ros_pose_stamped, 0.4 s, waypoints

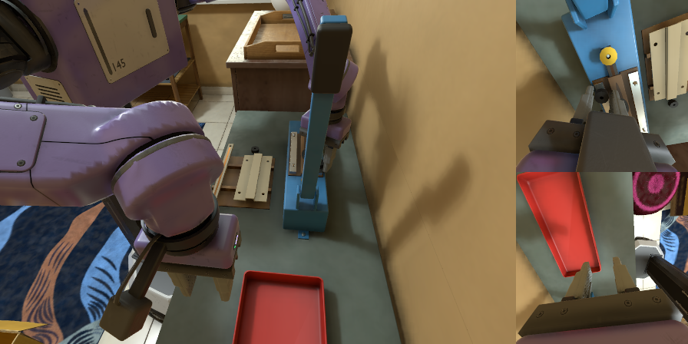R 487 -338 185, 0 0 -100, -96 -28 0, 40. L 546 52 103, 0 0 -100, -97 23 0, 32. Base. Camera 624 -451 524, -32 67 -67, 91 40 -4
right_pose: {position: {x: 0.4867, y: -0.3378, z: 0.1852}, orientation: {x: 0.799, y: -0.601, z: -0.002, w: 0.000}}
right_gripper: {position: 0.0399}
left_pose: {position: {x: 0.5456, y: 0.0518, z: 0.1029}, orientation: {x: 0.622, y: -0.783, z: -0.001, w: 0.001}}
left_gripper: {position: 0.0319}
base: {forward: 0.0000, left: 0.0000, turn_left: 0.000}

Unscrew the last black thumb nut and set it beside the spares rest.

right_pose: {position: {x: 0.4867, y: -0.3377, z: 0.1851}, orientation: {x: 0.799, y: -0.601, z: -0.002, w: 0.001}}
left_pose: {position: {x: 0.5450, y: 0.0517, z: 0.1032}, orientation: {x: 0.180, y: -0.984, z: 0.000, w: 0.000}}
